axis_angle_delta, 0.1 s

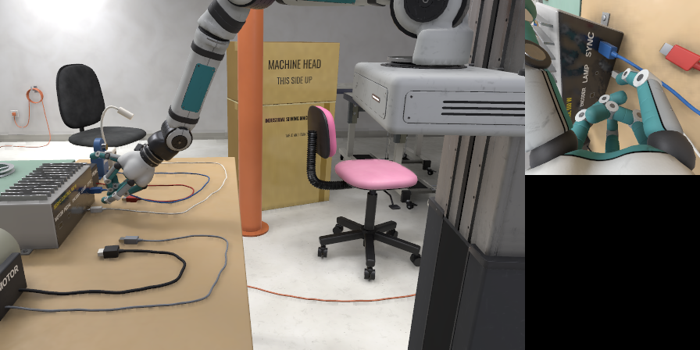R 770 -221 53, 76 7 -65, -57 54 -62, 91, tips 0 -118 127, 21 -7 147, -13 -17 93, -13 17 147, 12 4 124. Camera 310 774 452, 5 -95 -32, -100 -5 1

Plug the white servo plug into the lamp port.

position: -0.9 -0.1 0.0; rotation: 0.00 0.03 -1.00 2.0; gripper: 9.2; thumb: 0.0 -0.1 0.1; index: 0.0 0.0 0.0; middle: 0.0 0.0 0.0; ring: 0.0 0.0 0.0; little: 0.1 0.0 -0.1
